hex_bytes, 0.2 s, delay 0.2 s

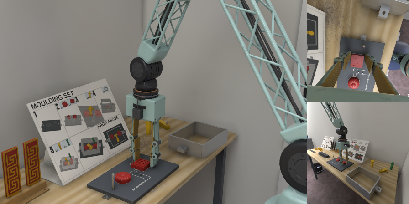R -17 658 1343, 0 100 0, 85 0 -52, 62. Base. Camera 702, 1 31 95, 100 -2 0

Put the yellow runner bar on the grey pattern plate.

8F87A165680980484A6C4800800800
